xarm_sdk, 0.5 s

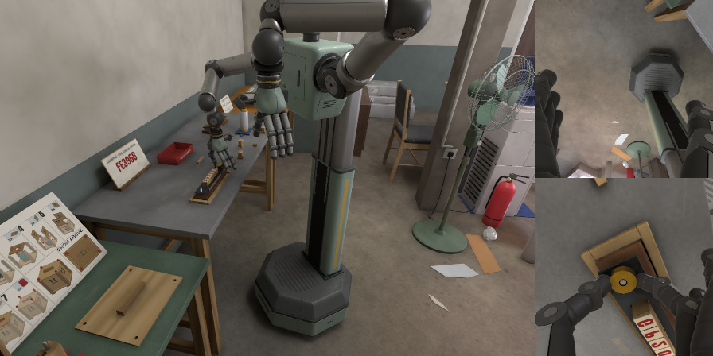R 375 -260 63, 1 -1 -100, -47 88 -1, 21, tips 0 -21 144, 23 82 143, 0 18 146, -23 78 145. L 419 361 431, 1 0 -100, 0 -100 0, 126, tips 0 76 145, 23 -74 147, 0 -74 147, -23 -74 147. Base. Camera 766 1040 757, -39 -77 -50, -89 45 0
right.set_servo_cartesian([374.6, -260.0, 63.0, -179.4, 0.1, -152.2])
right.set_gripper_position(145)
right.move_thumb(0.0, -20.8, 144.4)
right.move_index(23.0, 82.1, 143.5)
right.move_middle(0.0, 18.4, 145.8)
right.move_ring(-23.0, 78.5, 144.7)
left.set_servo_cartesian([418.7, 361.3, 430.8, -179.9, -0.3, 0.0])
left.set_gripper_position(850)
left.move_thumb(0.0, 75.7, 144.9)
left.move_index(23.0, -74.0, 146.6)
left.move_middle(0.0, -74.0, 146.6)
left.move_ring(-23.0, -74.0, 146.6)
base.move(0.0, 0.0, 0.0)

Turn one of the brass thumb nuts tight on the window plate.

right.set_servo_cartesian([373.5, -260.0, 63.7, -179.4, 0.2, -168.9])
right.set_gripper_position(41)
right.move_thumb(0.0, -8.8, 140.3)
right.move_index(23.0, 79.5, 144.7)
right.move_middle(0.0, 1.3, 139.8)
right.move_ring(-23.0, 77.3, 144.8)
left.set_servo_cartesian([418.3, 361.4, 430.9, -179.9, -0.3, -0.1])
base.move(0.0, -0.1, 0.0)
